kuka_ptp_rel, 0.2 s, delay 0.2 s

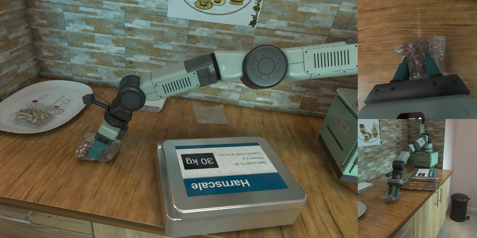R joints 87 95 27 19 -34 39 -172, 94 -807 845, 6 -48 -87, -99 -12 0, 41. Camera 641 -520 1344, -84 -8 -54, -15 99 9

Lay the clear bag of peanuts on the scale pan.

PTP_REL {A1 -0.01, A2 -0.05, A3 -0.04, A4 -0.03, A5 0.03, A6 0.30, A7 -0.07}
GRIP(29.8)
